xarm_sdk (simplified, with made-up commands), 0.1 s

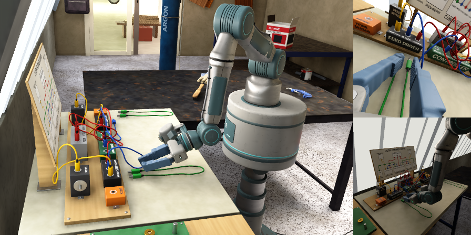R 563 339 45, 90 5 -42, 11 -99 13, 20. Base. Camera 630 1396 655, -15 -91 -38, -99 13 7
arm.set_servo_cartesian([562.9, 338.7, 44.9, 163.2, -63.7, 21.7])
arm.set_gripper_position(190)
base.move(0.0, 0.0, 0.0)

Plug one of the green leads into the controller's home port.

arm.set_servo_cartesian([567.4, 328.1, 42.2, 162.9, -63.8, 21.8])
